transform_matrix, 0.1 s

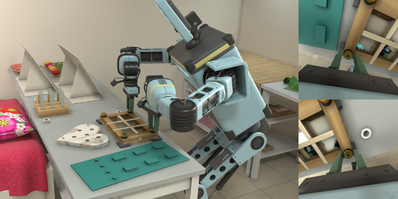R 425 -80 56, 0 0 -100, 13 -99 0, 35. L 360 169 55, 0 0 -100, 36 -93 0, 35. Base. Camera 708 1622 727, -21 -92 -34, -98 21 3
right matrix: 0.992 0.127 0.005 0.425 0.127 -0.992 0.002 -0.080 0.005 -0.001 -1.000 0.056; gripper: 0.035
left matrix: 0.932 0.363 -0.003 0.360 0.363 -0.932 -0.001 0.169 -0.003 0.000 -1.000 0.055; gripper: 0.035
base: 0.000 0.000 0.000

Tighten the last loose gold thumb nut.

right matrix: 0.835 0.550 0.003 0.425 0.550 -0.835 -0.005 -0.080 0.000 0.006 -1.000 0.055
left matrix: 0.679 0.735 -0.003 0.359 0.735 -0.679 -0.002 0.168 -0.004 -0.001 -1.000 0.054
